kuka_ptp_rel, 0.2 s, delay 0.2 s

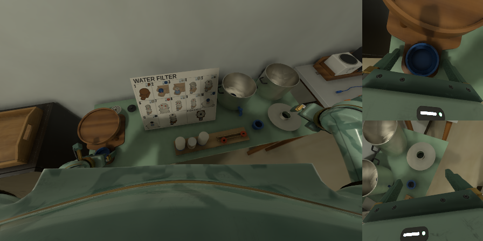R joints -22 39 23 129 49 -103 -97, 336 -512 248, 42 -43 -80, -71 -70 1, 110. L joints -35 35 -1 106 22 -41 -139, 260 399 27, 52 7 -85, 13 -99 0, 110. Torso joints 410. Base. Head -1 63. Camera 106 -1 706, 45 -1 -89, -2 -100 0

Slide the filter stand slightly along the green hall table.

L: PTP_REL {A1 0.37, A2 -0.12, A3 -0.34, A4 -0.78, A5 -0.29, A6 0.56, A7 -0.15}
